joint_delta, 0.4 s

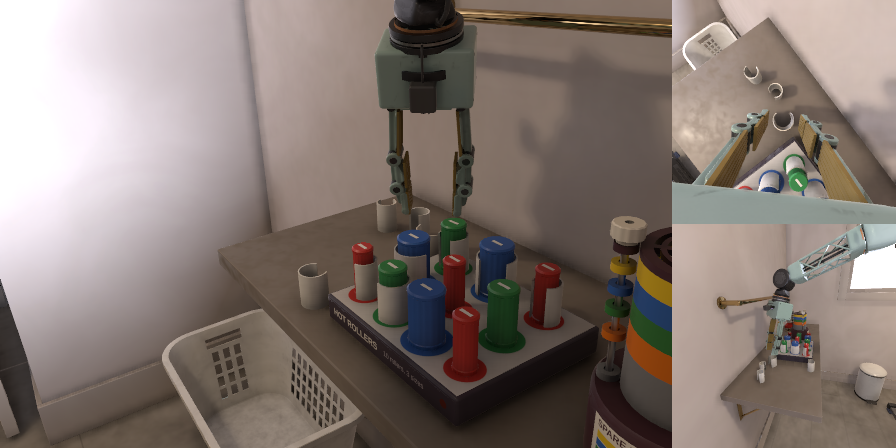R joints 8 70 41 13 61 -59, 1158 -97 105, 17 18 -97, 71 -71 0, 61. Torso joints 153. Camera 635 -748 439, 44 80 -41, 86 -51 -7

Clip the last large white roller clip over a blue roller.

R501500507504491497500
